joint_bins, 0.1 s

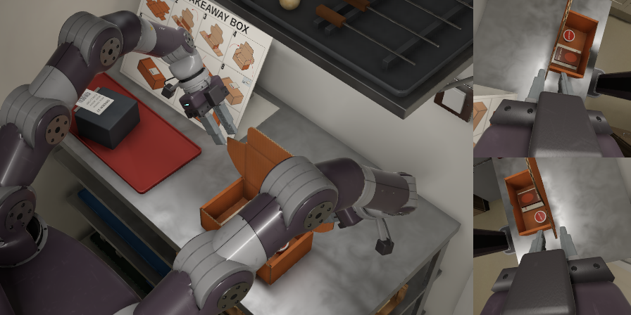R joints 11 56 -5 81 -137 -60 61, 567 -153 188, 6 58 -81, 99 -13 -2, 32. L joints 11 51 5 77 -137 -59 60, 562 150 188, 6 -59 -81, -99 -12 2, 30. Torso joints 802. Base. Camera -165 -621 1311, 46 47 -75, 71 -71 0

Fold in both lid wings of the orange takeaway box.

126 130 129 128 130 131 127 70 126 130 129 127 130 131 128 70 128 128 128 128
